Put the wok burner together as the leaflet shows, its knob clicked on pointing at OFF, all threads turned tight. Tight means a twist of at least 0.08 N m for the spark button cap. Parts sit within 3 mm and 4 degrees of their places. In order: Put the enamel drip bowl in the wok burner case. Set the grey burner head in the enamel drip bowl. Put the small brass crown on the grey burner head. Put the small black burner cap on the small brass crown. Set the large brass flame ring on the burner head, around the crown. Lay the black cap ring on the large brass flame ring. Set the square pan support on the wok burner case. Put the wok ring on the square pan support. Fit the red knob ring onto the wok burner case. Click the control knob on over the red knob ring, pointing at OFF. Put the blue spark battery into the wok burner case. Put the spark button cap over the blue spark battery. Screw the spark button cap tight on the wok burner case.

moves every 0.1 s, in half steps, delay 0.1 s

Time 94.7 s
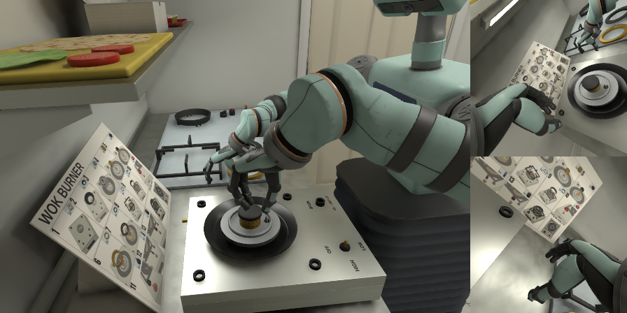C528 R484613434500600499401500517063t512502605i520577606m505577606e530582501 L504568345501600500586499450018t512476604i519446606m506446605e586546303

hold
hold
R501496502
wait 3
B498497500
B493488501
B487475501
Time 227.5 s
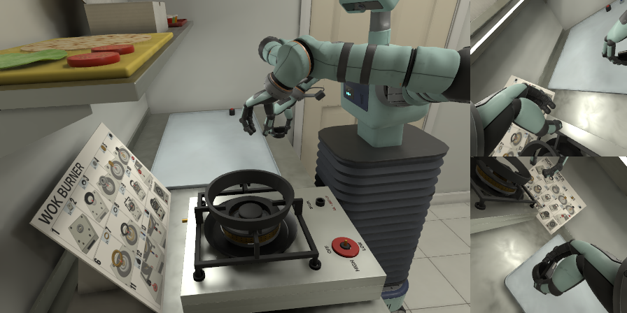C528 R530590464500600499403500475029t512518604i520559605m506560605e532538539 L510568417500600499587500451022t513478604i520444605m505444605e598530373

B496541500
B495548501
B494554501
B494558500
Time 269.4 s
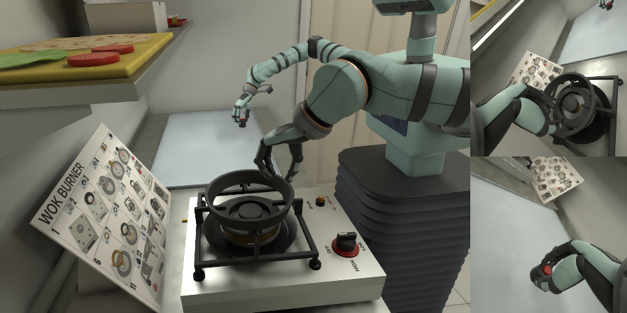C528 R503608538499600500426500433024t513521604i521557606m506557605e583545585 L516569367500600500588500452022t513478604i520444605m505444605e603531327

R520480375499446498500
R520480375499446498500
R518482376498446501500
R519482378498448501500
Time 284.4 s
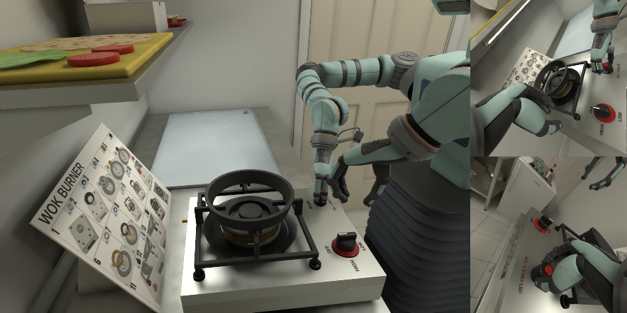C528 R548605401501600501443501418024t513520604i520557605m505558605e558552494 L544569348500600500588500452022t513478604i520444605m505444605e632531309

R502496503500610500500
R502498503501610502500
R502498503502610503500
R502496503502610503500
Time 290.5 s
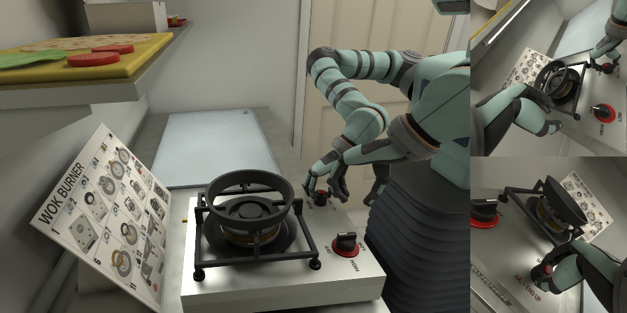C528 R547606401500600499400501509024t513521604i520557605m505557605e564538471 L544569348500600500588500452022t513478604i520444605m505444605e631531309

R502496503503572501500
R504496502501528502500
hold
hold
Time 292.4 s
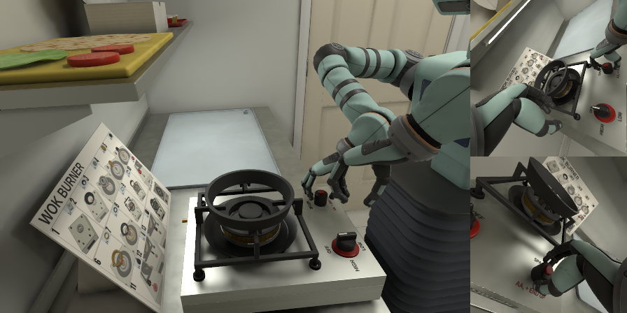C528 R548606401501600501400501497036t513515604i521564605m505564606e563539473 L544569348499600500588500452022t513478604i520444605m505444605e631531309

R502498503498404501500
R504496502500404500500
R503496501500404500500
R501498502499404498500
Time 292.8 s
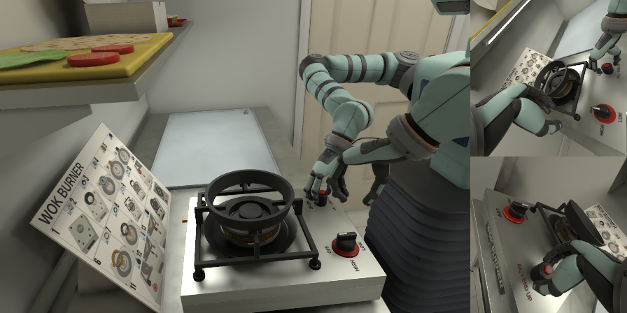C528 R548606401500600501428501431036t513515604i521564605m505564606e559549491 L544569348499600500588500452022t513478604i520444605m505444605e632531309

R502498503499404498500
R502498503497404499500
R499496503497404499500
R500496500499404498500
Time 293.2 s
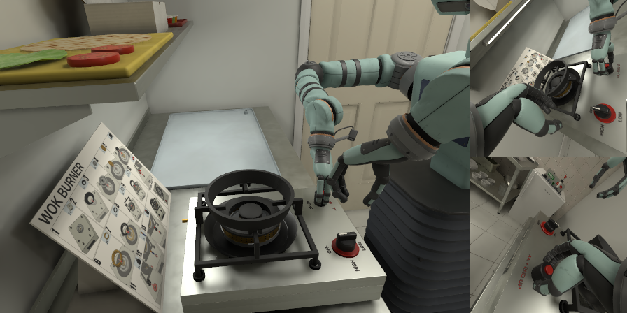C528 R548606401500600501493501400036t513515604i521564605m505564606e559556496 L544569348499600500588500452022t513478604i520444605m505444605e632531309

R502498499500404500500
R503498501498404501500
R504496502497404499500
R504496502500406500500
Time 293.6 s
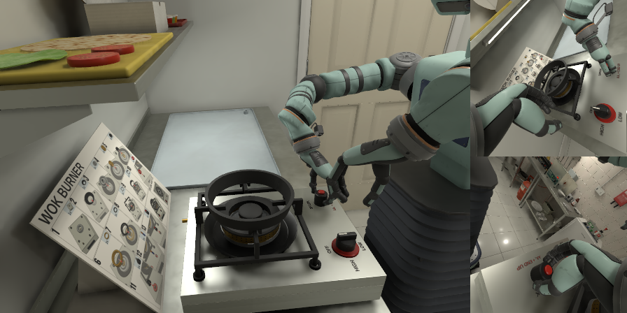C528 R547606401500600500562500421036t513515604i521564605m505564606e560564484 L544569348500600500588500452022t513478604i520444605m505444605e632531309

R504496502500436500500
R504496502500476500500
hold
hold
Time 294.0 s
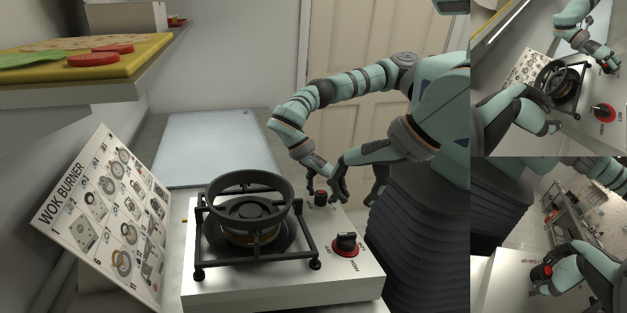C528 R548606401501600499581499442036t513515604i521564605m505564606e562563476 L544569348499600500588500452022t513478604i520444605m505444605e632531309

hold
R503498501501500502500
R503498501t500505500i499495500m500495500
Ri499494500m500494500
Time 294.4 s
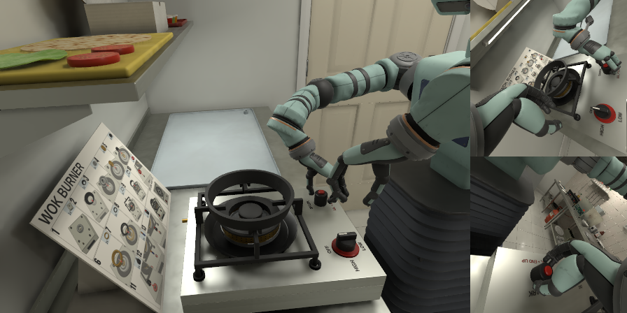C528 R548606401500600500581500442035t513516604i520563605m505563606e562563476 L544569348499600500588500452022t513478604i520444605m505444605e632531309

Rt500505500i500494500m500494500
Rt500499500i500494500m500494500
Rt500499500i500494500m500494500
Rt500504499i500498499m500498498
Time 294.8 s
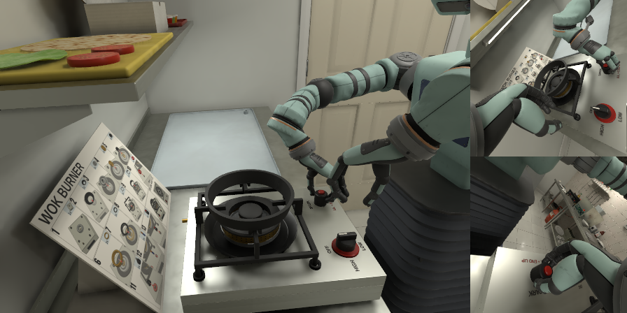C528 R548606401500600500581500442027t513517605i520557606m505557606e562563476 L544569348499600500588500452022t513478604i520444605m505444605e632531309

Rt501510498i499498499m500497498
Rt501515497i499496498m500496497
R502496503500518500500t501513497m500495498
R502496503500560500500i499494498m500494498
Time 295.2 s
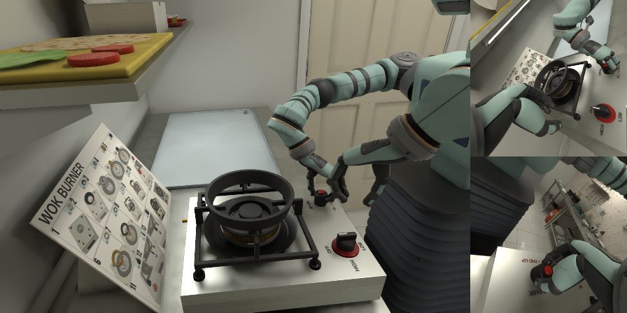C528 R547606401500600500578500437025t513520604i520557605m505557605e561563478 L544569348500600500588500452022t513478604i520444605m505444605e632531309

R502496503500596500500
R502498503498608501500e488476583
R502496503498608501500
R502496503498606501500
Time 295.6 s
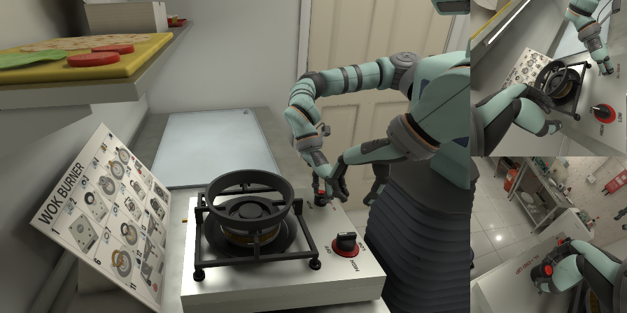C528 R547606401499600501512501401025t513520604i520558605m505557605e559558495 L544568348499600500588500452022t513478604i520444605m505444605e632530309

R501498502497604499500
R504496502497604499500e501454486
R504496502500606500500
R501498502500608500500
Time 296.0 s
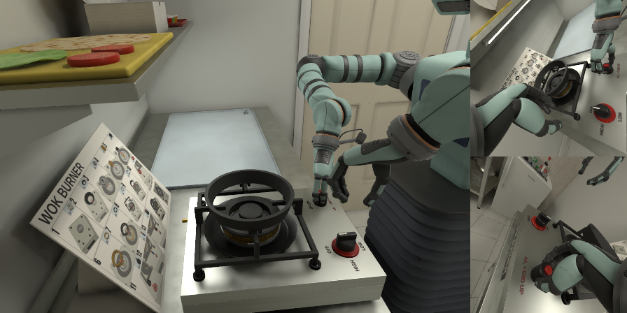C528 R548606401501600501437501422025t512520604i520558605m505558605e559546492 L544569348500600500588500452022t513478604i520444605m505444605e632531309

R502496503499610503500
R504496502501610502500
R503496501501610502500
R501496502501610502500
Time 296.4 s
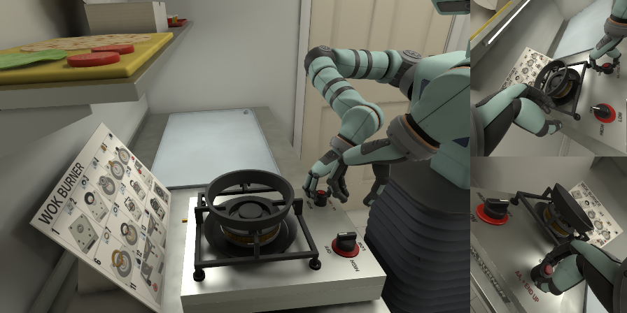C528 R547606401501600499400501494025t513520604i520558605m505557605e563538474 L544569348500600500588500452022t513478604i520444605m505444605e632530309

R502496503501600502500
R504496502503558501500
R503496501503520501500
R502496503
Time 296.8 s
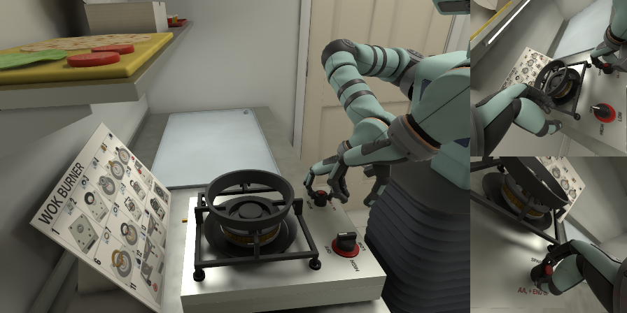C528 R547606401500600500409500540025t512520604i520558605m505557605e569534461 L544569348500600500588500452022t513478604i520444605m505444605e631530309

hold
Rt501508499i500495500m500495499
Rt500502500i500499500m500499500
Rt500499500i500501500m500501500
Rt500499500m500502500
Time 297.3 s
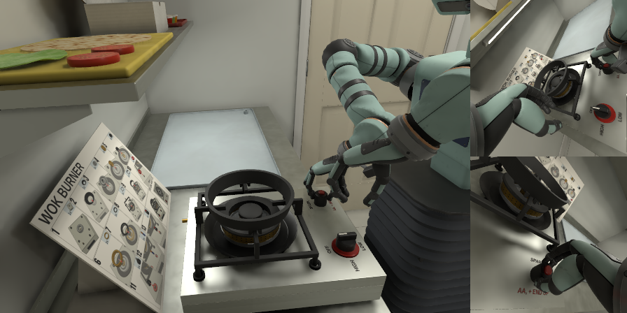C528 R547606401500600500409500540028t513518604i520559605m505559606e569533461 L544569348499600500588500452022t513478604i520444605m505444605e632530309

Rt500498500i500502500m500502500
Rt500498500i500503500m500503500
Rt500497500
Rt500498500i500502500m500503500
Ri500502500
hold
R502496503498490501500
R501496502500456500500t500499500
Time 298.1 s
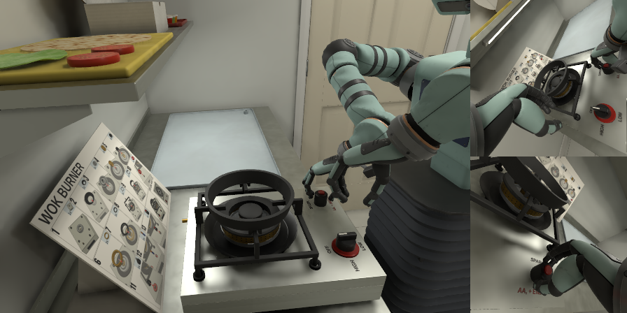C528 R548606401500600500408500539035t513516604i520563605m505563606e569533462 L544569348499600500588500452022t513478604i520444605m505444605e631530309

R501498502500422500500
R502498503499406498500
R503496505499404498500
R502496503498404501500e476542586
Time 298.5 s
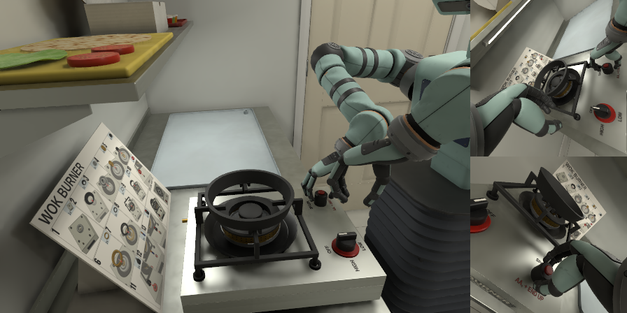C528 R548606401501600501402501482036t513515604i520563605m505563606e561541479 L544569348499600500588500452022t513478604i520444605m505444605e631530309

R501498502498404501500
R503498501500404500500
R501498502500404500500
R501496502497404499500
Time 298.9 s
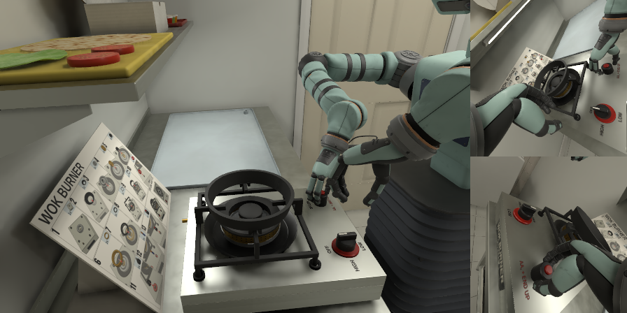C528 R548606401500600502439501421036t513515604i520563605m505563606e559548494 L544569348499600500588500452022t513478604i520444605m505444605e632530309

R501496502497404499500
R499496503499404498500
R501496502499404498500
R503496501497404499500
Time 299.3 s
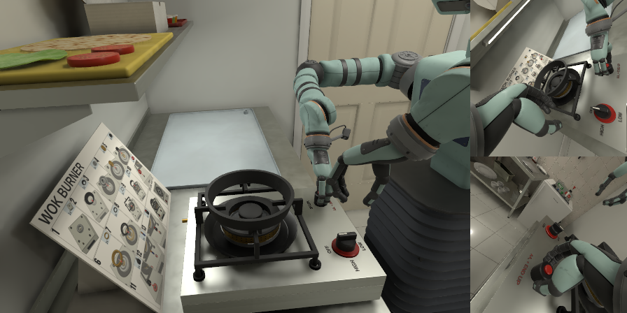C528 R547606401500600501507501400036t513515604i520563605m505563606e559557494 L544569348499600500588500452022t513478604i520444605m505444605e632530309

R503496501498404501500
R504496502500404500500
R504498502500414500500
R504496500498448501500
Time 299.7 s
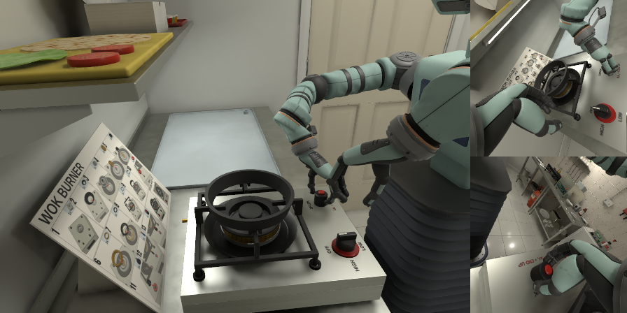C528 R547606401500600500572500430036t512515604i520563605m505563606e561562479 L544569348500600500588500452022t513478604i520444605m505444605e632530309

hold
R503496505501498502500
hold
R502498503t500503500i500496500m500496499
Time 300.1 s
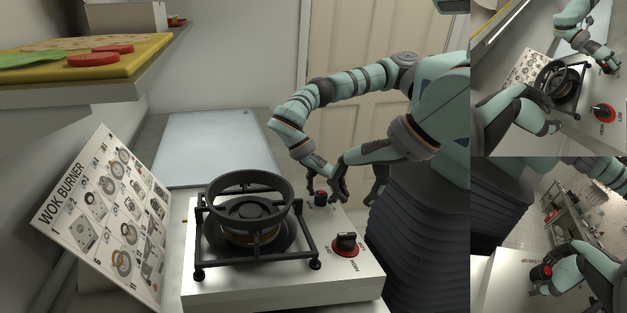C528 R548606401500600499581500442036t512515604i520563605m505563606e562562476 L544569348499600500588500452022t513478604i520444605m505444605e632530309

Rt500505500i500495500m500494499
Ri500495500
Rt500504500i500495500m500495500
Rt500499500i500495500m500501500
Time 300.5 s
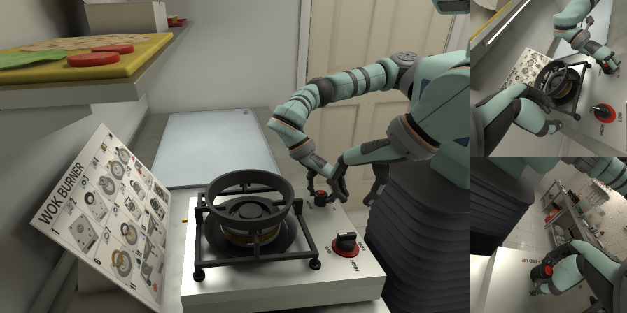C528 R548606401500600500581500442027t513518604i520558605m505558605e562562476 L544569348500600500588500452022t513478604i520444605m505444605e632530309

Ri500495500
Rt500504499i500499499m500498499
Rt501509499i499497499m500495499
R501498502500510500500t501507499m500496499
R501498502500552500500t500505499
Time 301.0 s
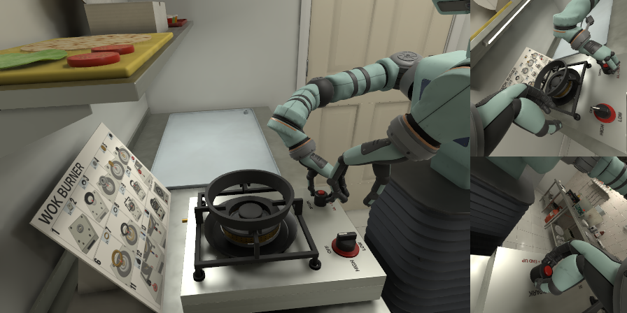C528 R548606401500600500580500439025t513519604i520557605m506558605e561562477 L544569348499600500588500452022t513478604i520444605m505444605e632530309

R502498503500592500500t500506499i499496499
R500496504500606500500t500508498m500496499e486476584
R500498504500608500500t500509498i499495498
R502498503498608501500t501510498i499494498m500494498
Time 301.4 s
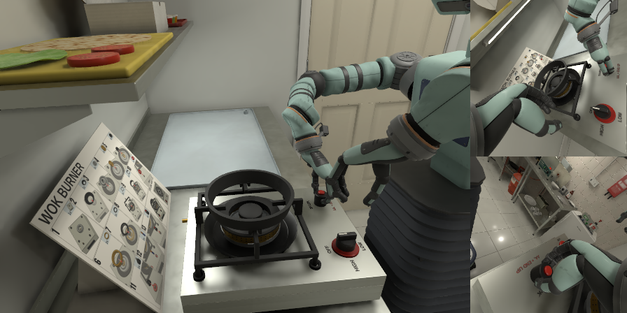C528 R548606401499600501516501401025t513520604i520557605m506558605e559557494 L544569348500600500588500452022t513478604i520444605m505444605e632531309

R502496503498606501500t501510498i499493498
R502496503497604499500
R502498503497604499500
R502498503500608500500m499493498
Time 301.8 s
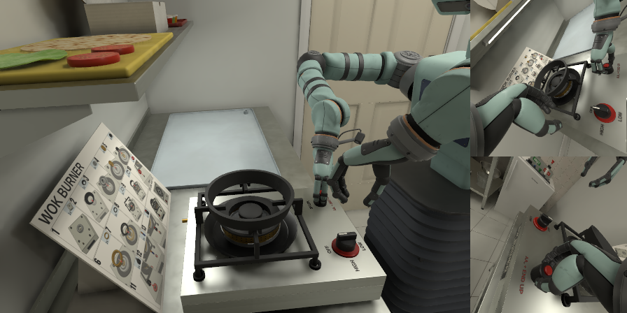C528 R548606401501600500441501419024t512520604i520557605m506558605e559544492 L544569348500600500588500452022t513478604i520444605m505444605e632531309

R502496503501610502500
R502496503501610502500
R502496503501610502500
R502496503501610502500
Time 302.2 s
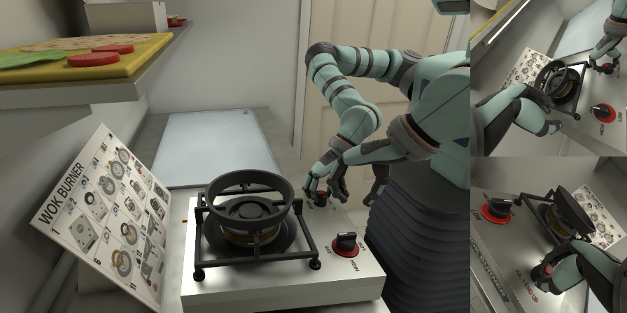C528 R547606401501600500401501490024t513520604i520557605m505557605e563535474 L544569348500600500588500452022t513478604i520444605m505444605e632530309

R502496503501606502500
R504496502502568503500
R504496502501524502500
hold
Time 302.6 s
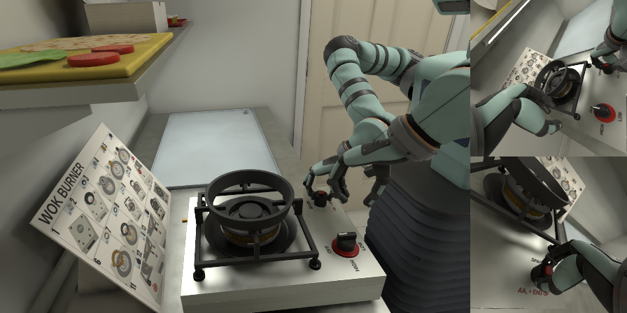C528 R547606401500600499408500540024t513520604i520557605m505557605e570531460 L544569348500600500588500452022t513478604i520444605m505444605e631530309

hold
Rt500508498i499495499m500495498
Rt500503500i500498500m500498500
Rt500499500i500501500m500501500
Rt500499500i500501500m500501500
Rt500498500i500502500m500502500
Rt500498500i500502500m500502500
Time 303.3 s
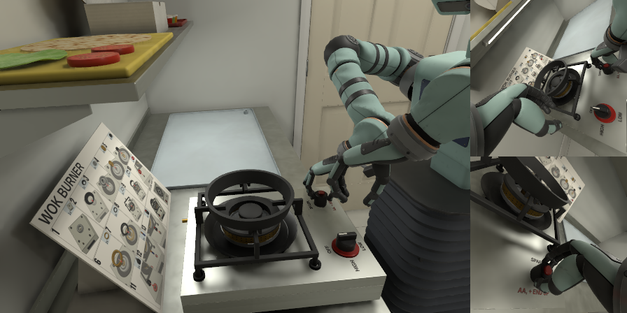C528 R548606401500600500408500540029t513518604i520560605m505560605e570531460 L544569348499600500588500452022t513478604i520444605m505444605e632530309

Rt500497500i500503500m500503500
hold
Ri500503500m500502500
Rm500502500
R501496502500496500500
R501496502500460500500
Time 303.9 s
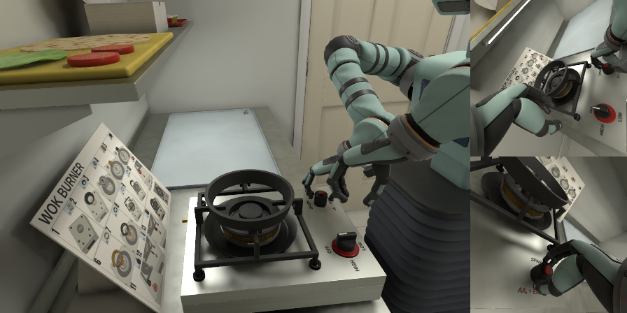C528 R547606401500600500408500539035t513516604i520563605m505563605e570531460 L544569348499600500588500452022t513478604i520444605m505444605e631531309

R502498503500416500500
R503498505500394500500
R502496503500390500500
R501496502498390501500
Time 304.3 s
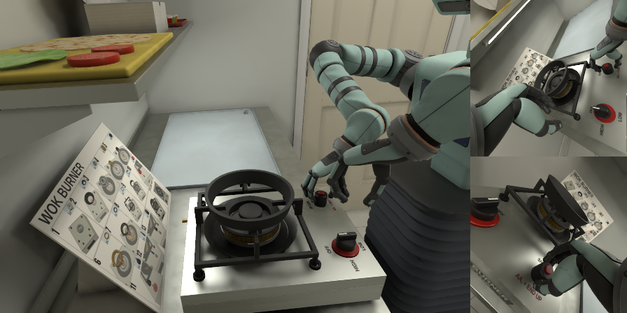C528 R548606401501600501405501467035t513516604i520563605m505564605e561538479 L544569348499600500588500452022t513478604i520444605m505444605e631531309

R501498502498390501500
R502498503500392500500
R502498503499394498500
R499498503499396498500
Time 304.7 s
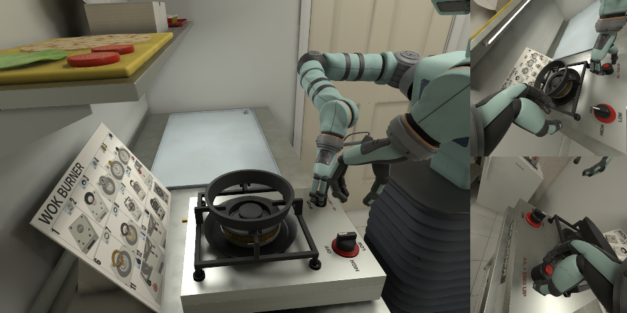C528 R548606401500600502460501408035t513516604i520563605m505564605e559547495 L544569348499600500588500452022t513478604i520444605m505444605e632531309

R498496501497398499500
R500496500497396499500
R501496502497390499500
R504496502499390498500
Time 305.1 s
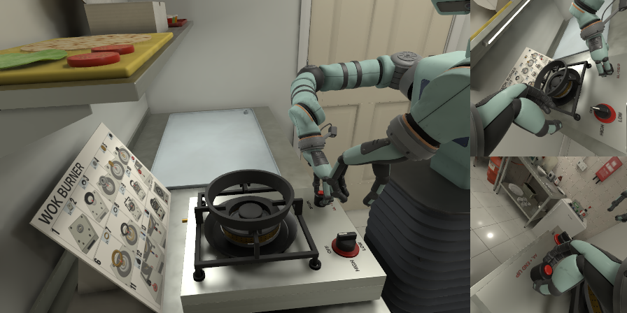C528 R547606401500600501538501407035t513516604i520563605m505564605e559559491 L544569348499600500588500452022t513478604i520444605m505444605e632531309

R505498501500392500500
R504496500498422501500
R504496502498466501500
hold
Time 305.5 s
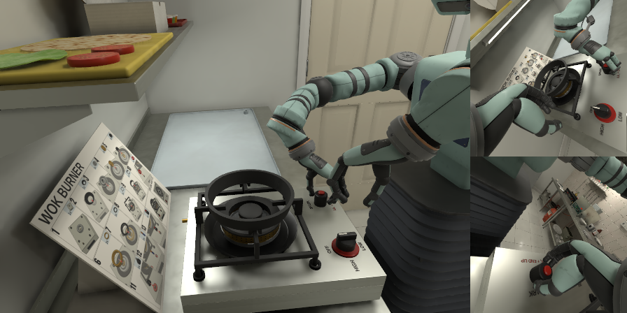C528 R548606401501600499581499442035t513516604i520563605m505564605e562562476 L544569348499600500588500452022t513478604i520444605m505444605e632530309

hold
hold
hold
Rt500504500i500496500m500496500
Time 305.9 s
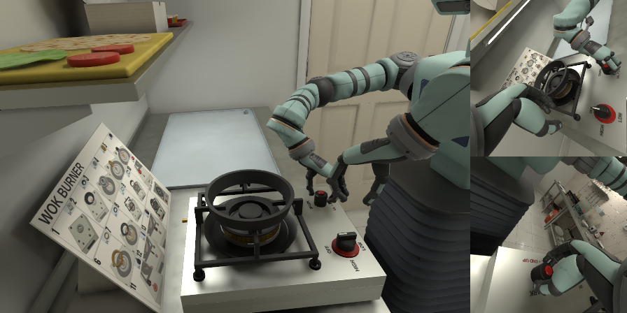C528 R548606401500600499581499442035t513516604i520563605m505564605e561562476 L544569348499600500588500452022t513478604i520444605m505444605e632530309

Rt500505500i500495500m500495500
Ri500495500m501495500
Rt500499500i500494500m501495500
Ri500494500m500495500
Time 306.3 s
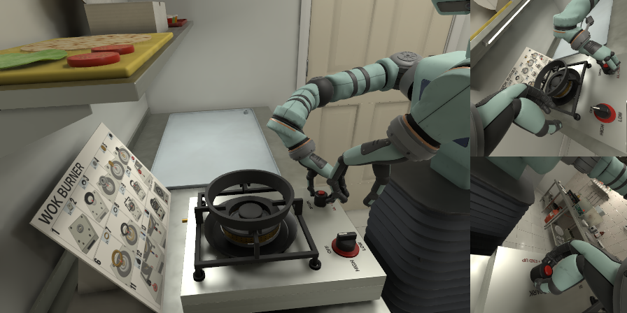C528 R548606401500600499581500442027t513518604i520558606m506558605e561562476 L544569348500600500588500452022t513478604i520444605m505444605e632530309

Rt500502500i499499500m500499500
Rt501508499i499497499m500498499
Rt501512498i499495498m500496498
R501498502500514500500t501512497i499494498m500495497
R501498502501556502500t501513497i499492498m499493497
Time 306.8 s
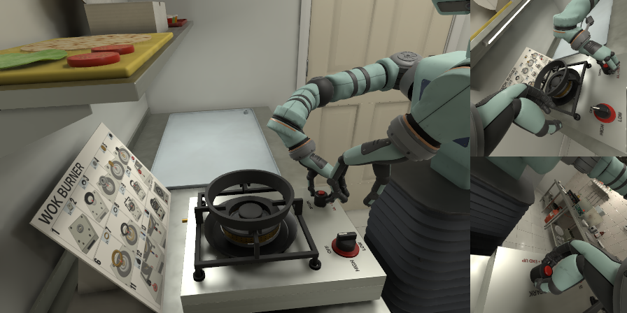C528 R548606401500600499580500441025t513520604i520557605m506557605e561562477 L544569348500600500588500452022t513478604i520444605m505444605e632530309

R502496503501594502500i499493498m499494498e484486588
R502496503500608500500
R499498503498608501500
R501498502498604501500
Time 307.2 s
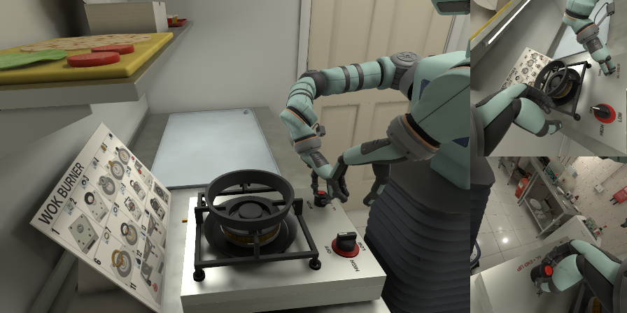C528 R548606401499600502524502403024t513520604i520557605m505557605e558555494 L544569348499600500588500452022t513478604i520444605m505444605e632531309

R502496503497602499500
R502496503497600499500
R502498503498598501500
R502498503498602501500
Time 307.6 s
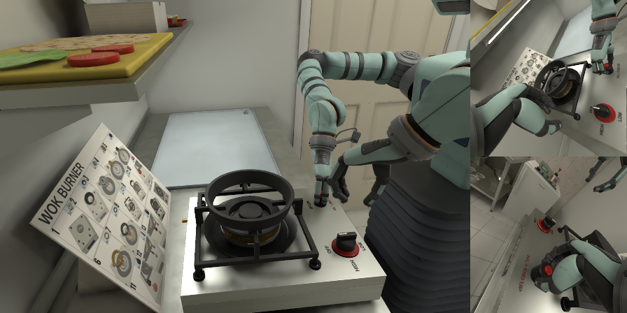C528 R548606401500600501450501414024t513521604i520557605m505557605e559541492 L544569348500600500588500452022t513478604i520444605m505444605e632531309

R502496503500608500500
R501496502501610502500
R501496502501610502500t500511497i499492498e535458394
R502496503501612502500
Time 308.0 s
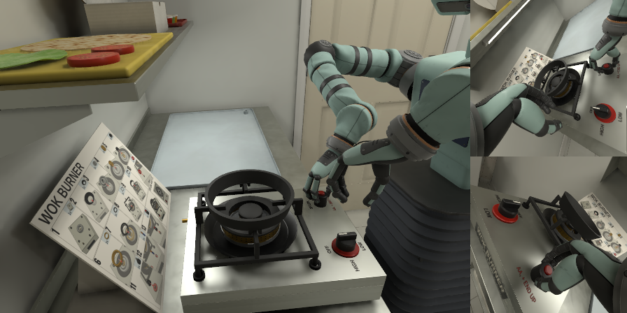C528 R547606401501600500403501477024t513521604i521557605m505557605e564533473 L544569348500600500588500452022t513478604i520444605m505444605e632531309

R502496503501608502500
R504496502501572502500
R504496502501528502500
hold
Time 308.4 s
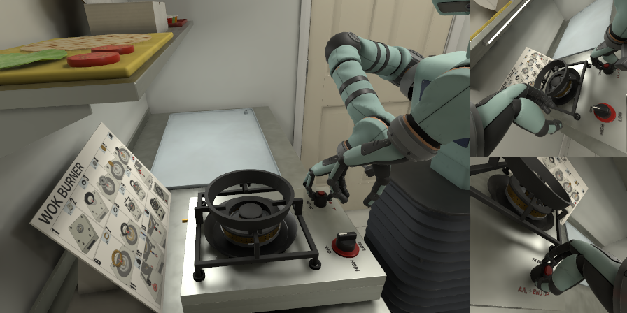C528 R547606401500600499408500540024t512520604i521556605m505557605e571529459 L544569348500600500588500452022t513478604i520444605m505444605e631531309

hold
Rt501510498i498494499m501495499
Rt500504499i499497499m500498499
Rt500499500i501500500m499500500
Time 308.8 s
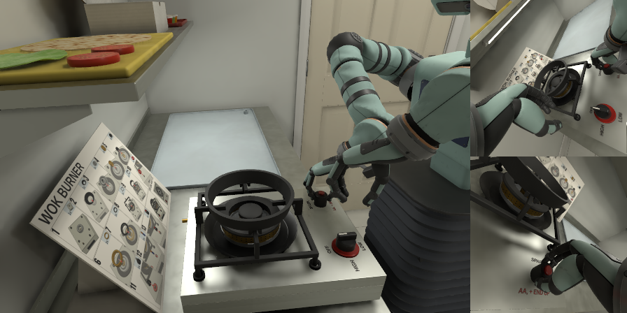C528 R547606401500600500409500541024t512520604i521557605m505557605e572529459 L544569348500600500588500452022t513478604i520444605m505444605e632531309

Ri500501500m499501500
Rt500498500i500501500m500501500
Rt500498500i500502500m500502500
Rt500496500i500504500m500504500
Rt500498500
Rt500498500i500503500
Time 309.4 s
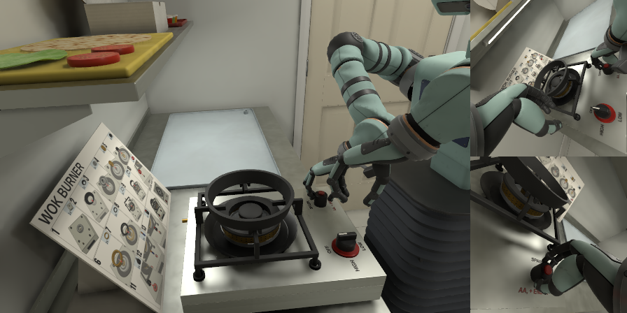C528 R548606401500600500409500540032t512516604i521561605m504561605e572529459 L544569348499600500588500452022t513478604i520444605m505444605e631531309

Ri499502500m501501500
R502496503500496500500i499501500m501501500
R502496503500468500500
R501498502500430500500
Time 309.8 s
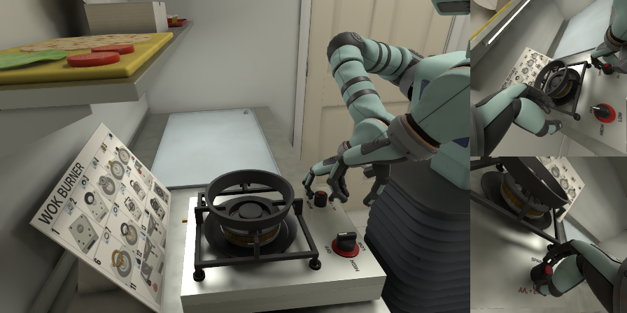C528 R547606401500600500407500536035t512515604i520563605m505563605e570529461 L544569348499600500588500452022t513478604i520444605m505444605e631531309

R502498503500410500500
R502498503500404500500
R502498503500404500500
R501496502497404499500
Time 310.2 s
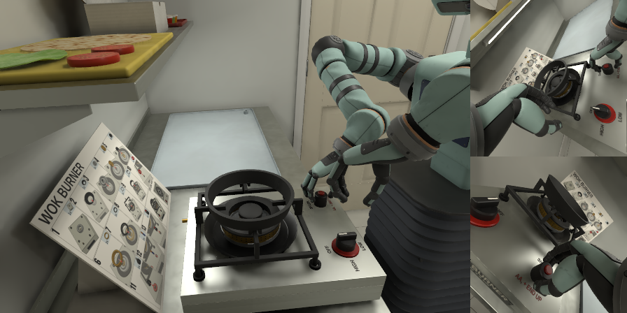C528 R548606401500600501405500470036t512515604i520563605m505563605e562536480 L544569348499600500588500452022t513478604i520444605m505444605e631531309

R503496501497404499500
R504498502500404500500
R502498503500404500500
R499496503497404499500
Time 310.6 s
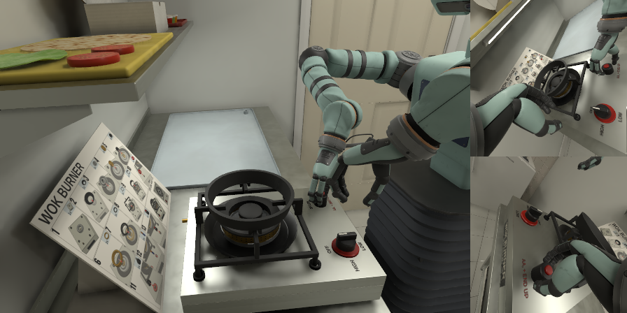C528 R548607401500600502449501414036t512515604i520563605m505563605e559544494 L544569348499600500588500452022t513478604i520444605m505444605e632531309

R498496501497404499500
R500496500499404498500
R503498501499404498500
R503498501497404499500
